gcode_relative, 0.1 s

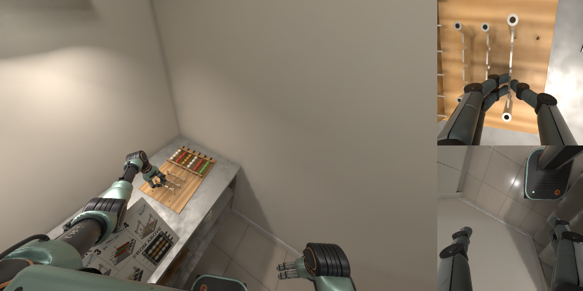R 224 -277 985, -3 -12 -99, -7 99 -12, 126, tips 0 -75 146, 12 74 147, -12 74 147. L 545 411 910, 2 -23 -97, -94 33 -10, 0, tips 0 7 145, 12 -8 147, -12 -7 147. Base. Head 7 44. Camera 134 12 1680, 71 9 -70, 13 -99 0

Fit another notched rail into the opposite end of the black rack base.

T2 G91 G1 X-1.3 Y1.1 Z17.2 A0.1 B0.0 C-0.5 S0.0
